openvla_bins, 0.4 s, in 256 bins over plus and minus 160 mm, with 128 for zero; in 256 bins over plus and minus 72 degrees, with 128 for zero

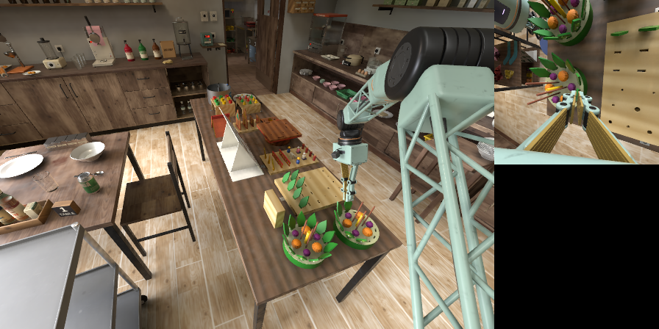R 455 142 906, 10 96 24, -20 -22 95, 4. Base. Camera 788, 0 -77 -64

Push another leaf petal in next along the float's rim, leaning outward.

128 137 136 128 128 128 8 128 128 128
